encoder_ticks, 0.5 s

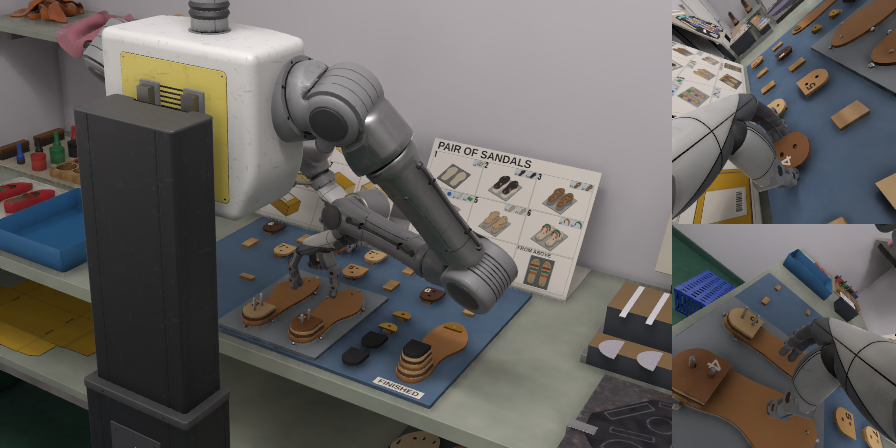R joints 20 36 -67 124 39 -58 -13, 356 -15 74, 1 1 -100, 1 100 1, 69, tips 12 8 134, 26 93 135, 7 93 135, -11 44 71. L joints 47 26 -55 62 89 -57 -65, 658 104 27, 0 0 -100, 0 100 0, 47, tips 13 -19 134, 26 -81 135, 7 -82 135, -11 -43 69. Torso joints 912. Base. Camera -1089 -947 989, 78 48 -41, 53 -85 3
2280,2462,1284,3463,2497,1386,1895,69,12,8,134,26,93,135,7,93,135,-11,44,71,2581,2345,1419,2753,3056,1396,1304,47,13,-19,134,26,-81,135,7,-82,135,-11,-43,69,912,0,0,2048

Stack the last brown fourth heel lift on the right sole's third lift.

2374,2576,1333,3366,2743,1474,1734,69,12,8,134,26,93,135,7,93,135,-11,44,71,2566,2384,1414,2848,3033,1396,1370,32,15,-40,130,25,-69,133,6,-71,132,-11,-44,63,912,0,0,2048
